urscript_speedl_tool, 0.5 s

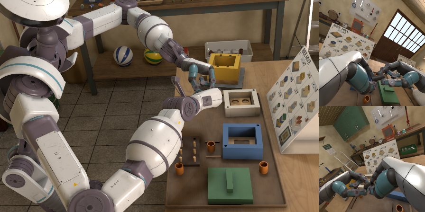R 98 796 1191, -3 50 87, 100 -1 4, 4, tips 21 42 153, 24 75 154, 9 56 78. L 98 811 1239, 3 51 -86, -100 0 -4, 8, tips 22 -36 153, 24 -76 155, 9 -54 82. Base. Camera 1054, -6 57 82, 99 10 0

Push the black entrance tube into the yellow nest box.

speedl(in_tool([0.000, 0.000, 0.000, 0.00, 0.00, 0.00]), a=5) # right
rq_move(232) # right
set_thumb([0.000, -0.020, 0.000]) # right
set_index([-0.002, 0.017, 0.001]) # right
set_middle([0.000, -0.002, 0.003]) # right
speedl(in_tool([0.000, 0.000, 0.000, 0.00, 0.00, 0.00]), a=5) # left
rq_move(255) # left
set_thumb([0.000, 0.000, 0.000]) # left
set_index([0.000, 0.000, 0.000]) # left
set_middle([0.000, -0.004, -0.005]) # left
set_base([0.000, 0.000, 0.000])
